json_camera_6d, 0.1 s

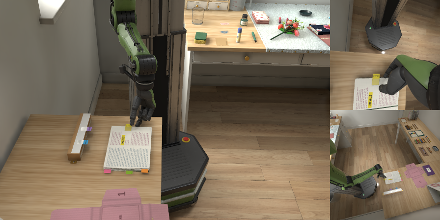R -109 47 1260, -35 93 -8, 39 23 89, 12, tips 15 28 125, 15 66 125, 7 44 74, -10 40 66. Base. Camera 827, 3 -80 -60
{"arm": {"position": [-0.109, 0.047, 1.260], "rotation": [-0.851, -0.284, 0.442, 0.388, 0.228, 0.893], "gripper": 0.012, "thumb": [0.015, 0.028, 0.125], "index": [0.015, 0.066, 0.125], "middle": [0.007, 0.044, 0.074], "ring": [-0.010, 0.040, 0.066]}, "base": [0.000, 0.000, 0.000]}

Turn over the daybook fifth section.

{"arm": {"position": [-0.108, 0.038, 1.252], "rotation": [-0.851, -0.282, 0.443, 0.390, 0.226, 0.892], "gripper": 0.013, "thumb": [0.015, 0.028, 0.125], "index": [0.015, 0.065, 0.125], "middle": [0.007, 0.044, 0.074], "ring": [-0.010, 0.041, 0.065]}, "base": [0.000, 0.000, 0.000]}
